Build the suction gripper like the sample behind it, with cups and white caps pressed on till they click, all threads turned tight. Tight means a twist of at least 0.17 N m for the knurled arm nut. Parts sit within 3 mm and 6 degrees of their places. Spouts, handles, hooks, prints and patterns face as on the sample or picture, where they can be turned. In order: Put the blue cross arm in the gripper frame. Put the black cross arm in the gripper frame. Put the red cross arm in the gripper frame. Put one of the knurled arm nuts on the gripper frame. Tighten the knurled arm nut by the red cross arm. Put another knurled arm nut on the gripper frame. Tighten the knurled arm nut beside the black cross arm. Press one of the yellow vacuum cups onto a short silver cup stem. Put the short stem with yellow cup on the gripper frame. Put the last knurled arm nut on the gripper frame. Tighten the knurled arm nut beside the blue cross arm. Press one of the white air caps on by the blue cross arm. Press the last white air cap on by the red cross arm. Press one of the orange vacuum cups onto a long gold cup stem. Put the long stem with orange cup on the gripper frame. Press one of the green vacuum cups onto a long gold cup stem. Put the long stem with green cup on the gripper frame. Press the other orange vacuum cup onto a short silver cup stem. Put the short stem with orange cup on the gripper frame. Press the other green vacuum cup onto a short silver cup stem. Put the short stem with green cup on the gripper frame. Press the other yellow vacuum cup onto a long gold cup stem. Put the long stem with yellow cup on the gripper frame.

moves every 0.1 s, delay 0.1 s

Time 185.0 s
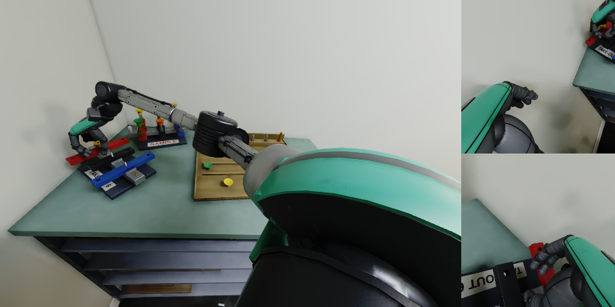C536 R397591353500600500403500478030t515524624i524569626m506569625r490540566l478539559e497550331 L416533247499600500582501442096t515512623i521394624m504394625r487393622l472396602e405520161 E445531

R500482502500510500500
R499485502500515500500
R498487505500518500500
R496489508500519500500
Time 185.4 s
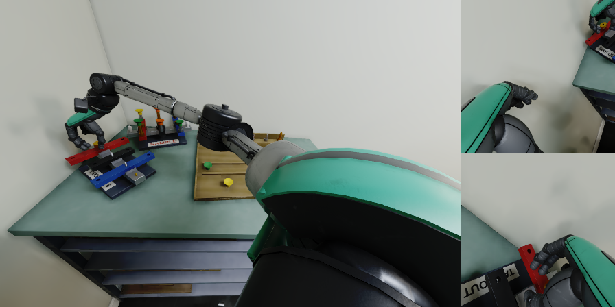C536 R397584355500600500400500497030t515524624i524569626m506569625r490540566l478539559e500547333 L416533247499600500582501442096t515512623i521394624m504394625r487393622l472396602e405520161 E445531

R495494511500519500500
R494496512500518500500
R494499512500518500500
R494501512500518500500
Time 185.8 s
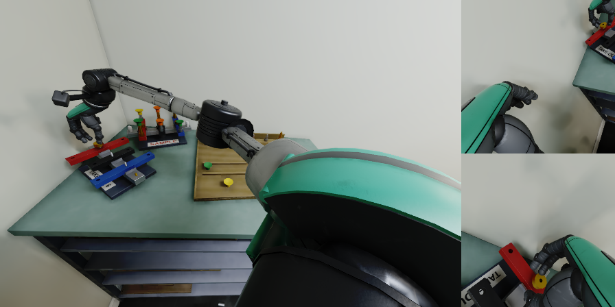C536 R394583359500600499403500524030t515524624i524569626m506569625r490540566l478539559e498545332 L416533247499600500582501442096t515512623i521394624m504394625r487393622l472396602e405520161 E445531

R495503513501519500500
R495504512501519500500
R496507510501518500500
R496508508500516500500e493497494
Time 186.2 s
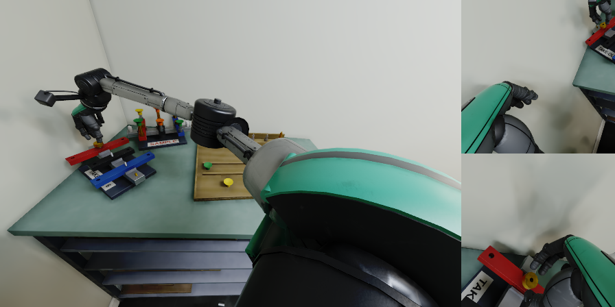C536 R392585364500600500413500549030t515524624i524569626m506569625r490540566l478539559e495544330 L416533247499600500582501442096t515512623i521394624m504394625r487393622l472396602e405520161 E445531

R498506504500510500500
hold
R501500500500501500500
hold
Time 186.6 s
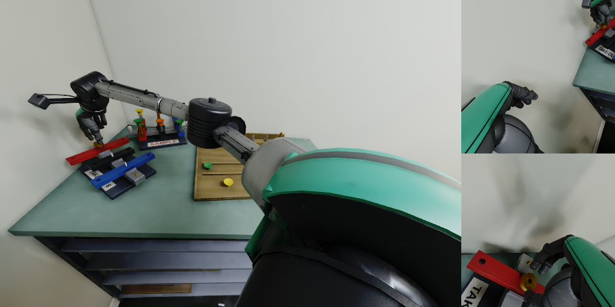C536 R392586365500600500418500557030t515524624i524569626m506569625r490540566l478539559e494544329 L416533247499600500582501442096t515512623i521394624m504394625r487393622l472396602e405520161 E445531

hold
R499507499
R500514497
R505513493500499500500
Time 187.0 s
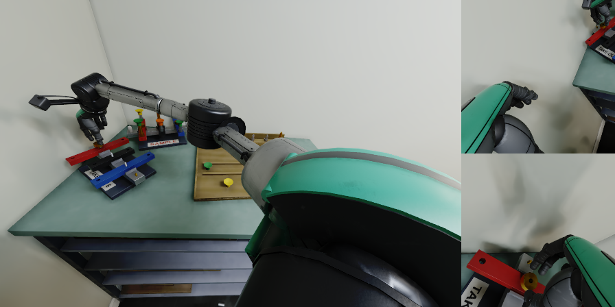C536 R392589365500600500418500557030t515524624i524569626m506569625r490540566l478539559e494545329 L416533247499600500582501442096t515512623i521394624m504394625r487393622l472396602e405520161 E445531

R511506489500498500500
R515502486500497500500i499500500
R517503484500496500500
R518502484500496499500m501495499
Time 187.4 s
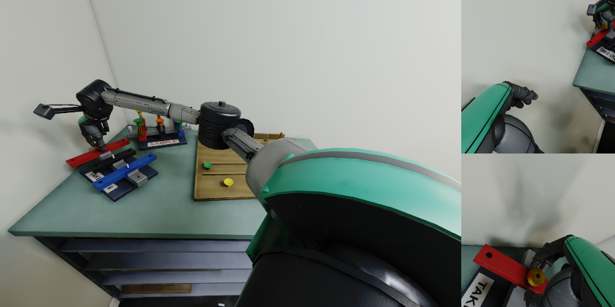C536 R396590360499600501416499554032t515524624i524571626m506573626r490540566l478539559e502546334 L416533247499600500582500442096t515512623i521394624m504394625r487393622l472396602e405520161 E445531

R517502485499495499500i499498499
R516502485499495499500i500497499m501494498
R516501485499495499500e518497508
R516501485499496499500m500495499e517497507
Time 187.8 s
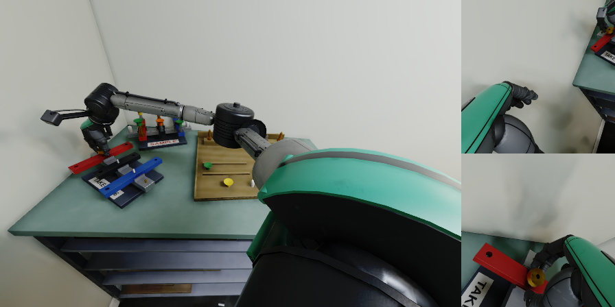C536 R403591354500600500412499548031t515524624i524569625m507570625r490540566l478539559e510546337 L416533247499600500582500442096t515512623i521394624m504394625r487393622l472396602e405520160 E445531

R514500487499496500500
R509500492
Ri499499500
R501500499500500499500m499497499
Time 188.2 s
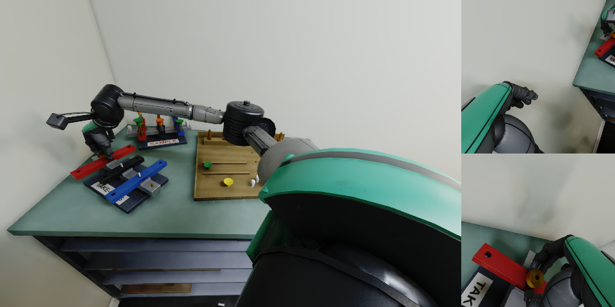C536 R406590351499600500411499545030t515524624i524569625m507569625r490540566l478539559e514546339 L416532247499600500582501442096t515512623i521394624m504394625r487393622l472396602e405520161 E445531

hold
hold
R487499495m500498500
R478498490i501500500
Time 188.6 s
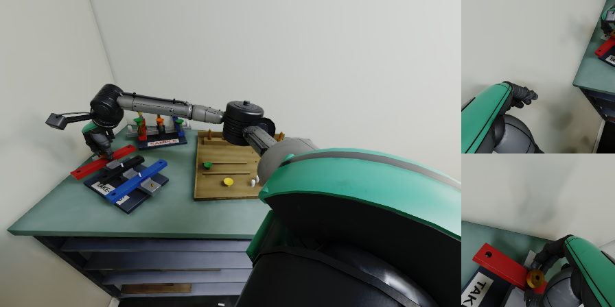C536 R405590350500600500411500545029t515524624i523568625m506567625r490540566l478539559e512546338 L416532247499600500582501442096t515512623i521394624m504394625r487393622l472396602e405520161 E445531

R492498484
R516499487i501501500m500502500
R529499510i500501500
R525499534m500502500
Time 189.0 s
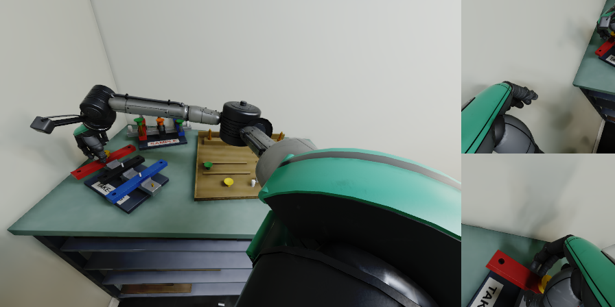C536 R407590347500600500410500544031t515524624i524569625m507572626r490540566l478539559e515546339 L416533247500600500582500442096t515512623i521394624m504394625r487393622l472396602e406520161 E445531

R504500537
R480500520m500499500e478497493
R469500490e471496490
R475500470t499506499e479497492
